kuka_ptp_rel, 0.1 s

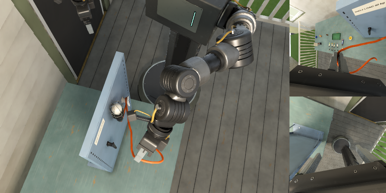R joints 157 35 -131 119 -73 49 -157, 400 -301 1355, -5 -2 -100, -67 -74 5, 110. L joints 129 9 -127 45 -57 29 50, 781 203 1450, 63 -10 -77, -77 -7 -63, 6. Torso joints 875. Camera 861 269 2233, -31 -19 -93, -53 85 0

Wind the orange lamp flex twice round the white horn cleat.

R: PTP_REL {A1 0.02, A2 -0.07, A3 -0.05, A4 -0.16, A5 -0.06, A6 0.08, A7 -0.16}
L: PTP_REL {A1 -2.53, A2 0.85, A3 -0.22, A4 -1.41, A5 1.17, A6 0.21, A7 -1.21}
L: GRIP(0.0)
